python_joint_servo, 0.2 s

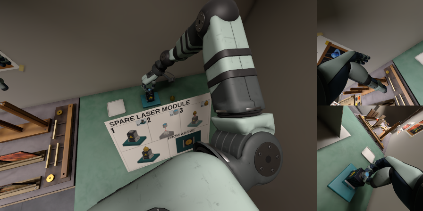R joints 121 18 -4 91 -36 -26 -76, 509 -192 115, -1 1 -100, 24 97 0, 8, tips 13 28 104, 20 51 105, 5 47 104, -8 36 47. L joints 168 -14 -20 103 -28 -29 10, 523 213 426, 0 0 -100, -100 0 0, 81, tips 13 10 103, 18 -89 104, 3 -89 105, -11 -90 102. Torso joints 768. Base. Head -29 60. Camera 112 -32 684, 43 -24 -87, -48 -88 0
right.servo_j([2.106, 0.307, -0.068, 1.583, -0.626, -0.457, -1.324])
right.gripper.move(0.008)
right.move_thumb(0.013, 0.028, 0.104)
right.move_index(0.020, 0.051, 0.105)
right.move_middle(0.005, 0.047, 0.104)
right.move_ring(-0.008, 0.036, 0.047)
left.servo_j([2.939, -0.245, -0.357, 1.800, -0.487, -0.498, 0.182])
left.gripper.move(0.081)
left.move_thumb(0.013, 0.010, 0.103)
left.move_index(0.018, -0.089, 0.104)
left.move_middle(0.003, -0.089, 0.105)
left.move_ring(-0.011, -0.090, 0.102)
torso.move(0.768)
base.move(0.000, 0.000, 0.000)
head.move(-0.498, 1.051)

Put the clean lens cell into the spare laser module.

right.servo_j([2.099, 0.307, -0.067, 1.578, -0.624, -0.458, -1.323])
right.gripper.move(0.000)
right.move_thumb(0.014, 0.037, 0.101)
right.move_index(0.019, 0.045, 0.103)
right.move_middle(0.005, 0.044, 0.103)
left.servo_j([2.937, -0.244, -0.356, 1.797, -0.487, -0.499, 0.183])
